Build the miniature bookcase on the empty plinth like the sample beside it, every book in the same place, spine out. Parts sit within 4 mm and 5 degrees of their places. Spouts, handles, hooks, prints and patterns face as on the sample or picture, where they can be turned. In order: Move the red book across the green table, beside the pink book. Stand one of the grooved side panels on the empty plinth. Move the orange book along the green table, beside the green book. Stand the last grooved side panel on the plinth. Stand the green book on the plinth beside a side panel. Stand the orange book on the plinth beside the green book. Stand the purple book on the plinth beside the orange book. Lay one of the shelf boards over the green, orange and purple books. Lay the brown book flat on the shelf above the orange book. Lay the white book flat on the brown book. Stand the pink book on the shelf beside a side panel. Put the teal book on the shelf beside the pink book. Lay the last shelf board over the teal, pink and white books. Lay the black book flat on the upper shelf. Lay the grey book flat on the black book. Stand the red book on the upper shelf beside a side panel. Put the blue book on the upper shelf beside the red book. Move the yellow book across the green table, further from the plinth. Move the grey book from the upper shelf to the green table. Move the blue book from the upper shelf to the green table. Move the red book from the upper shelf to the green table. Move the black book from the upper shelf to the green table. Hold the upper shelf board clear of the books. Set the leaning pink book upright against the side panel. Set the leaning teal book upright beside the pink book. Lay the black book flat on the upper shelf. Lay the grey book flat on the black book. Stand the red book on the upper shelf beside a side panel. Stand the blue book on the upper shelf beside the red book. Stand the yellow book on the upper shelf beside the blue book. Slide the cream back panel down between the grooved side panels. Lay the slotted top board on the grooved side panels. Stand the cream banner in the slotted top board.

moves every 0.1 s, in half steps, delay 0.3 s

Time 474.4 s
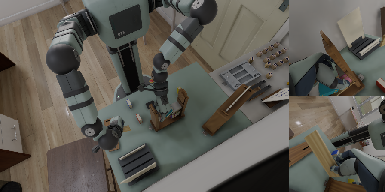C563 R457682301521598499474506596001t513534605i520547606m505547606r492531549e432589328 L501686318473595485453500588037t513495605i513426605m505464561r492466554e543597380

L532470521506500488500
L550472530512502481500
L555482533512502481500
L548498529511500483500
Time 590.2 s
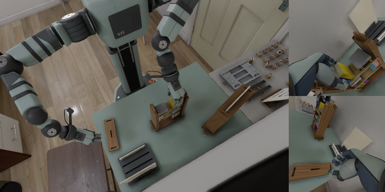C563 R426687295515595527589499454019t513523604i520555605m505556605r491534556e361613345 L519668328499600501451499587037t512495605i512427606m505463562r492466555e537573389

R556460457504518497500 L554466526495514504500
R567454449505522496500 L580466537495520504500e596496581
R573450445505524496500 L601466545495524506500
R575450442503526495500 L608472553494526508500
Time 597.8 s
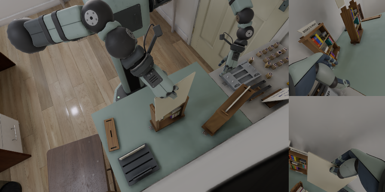C563 R513605310542588521546500411000t512531604i521541605m505543605r492536547e416571335 L586687379470595503514501599037t512495605i512427606m505463562r492466555e582605457

Rt503513496i498495498m500495498
hold
hold
hold
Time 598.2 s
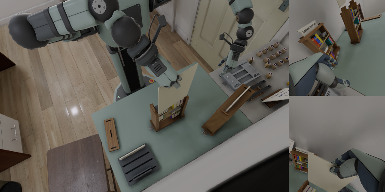C563 R515605315542588522546500411000t513531604i521541605m505543605r492536547e417570336 L586687379470595503514501599037t512495605i512427606m505463562r492466555e582605457

hold
hold
hold
hold
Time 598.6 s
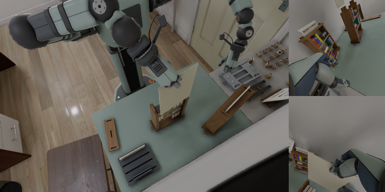C563 R516605316542588522547500412000t513530605i520541605m505543606r492536547e417570336 L586687379470595503514501599037t512495605i512427606m505463562r492466555e582605457

Lt500502500i501497500m500500504
Lt500506500i503492500m499496519
Lt500512499i505488500m499476537
Lt500513498i505489499m499457537
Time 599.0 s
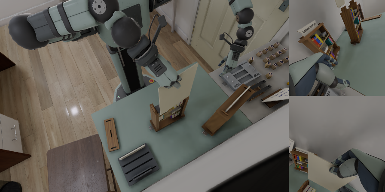C563 R515605315542588522547500412000t513530605i520541605m505543606r492536547e417570336 L586687379470595503514501599037t512495605i512427606m505463562r492466555e582605457

Lt500510499i505492499m499455524
Lm502467508
Li502497499m501483501
hold
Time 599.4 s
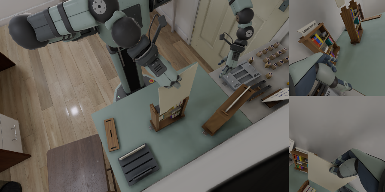C563 R515605315542588522547500412000t513530605i520541605m505543606r492536547e417570336 L586687379470595503514501599063t512505604i517415605m504445598r492466555e582605457

hold
hold
hold
hold
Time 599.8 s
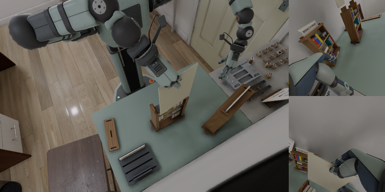C563 R515605315542588522547500412000t513530605i520541605m505543606r492536547e417570336 L586687379470595503514501599080t512510603i520411604m505412606r492466555e582605457

hold
hold
hold
Rt503514495i499496499m499494497
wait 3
Ri497493498
hold
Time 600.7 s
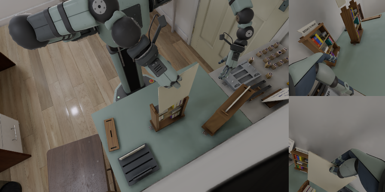C563 R515605315542588522547500412000t513531604i521543606m505543606r492536547e417570336 L586687379470595503514501599080t512510603i520411604m505410606r492466555e582605457

hold
hold
hold
hold
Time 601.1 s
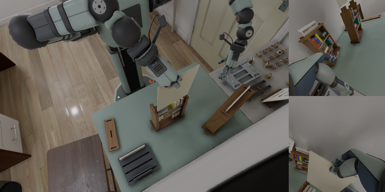C563 R515605315542588522547500412000t514531604i520543606m505543605r492536547e417570336 L586687379470595503514501599080t512510603i520411604m505410606r492466555e582605457

hold
hold
hold
Rt501513495i499495498
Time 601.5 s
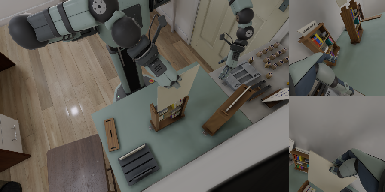C563 R515605315542588522547500412000t513531604i520542606m505543605r492536547e417570336 L586687379470595503514501599080t512510603i520411604m505410606r492466555e582605457

hold
hold
hold
hold
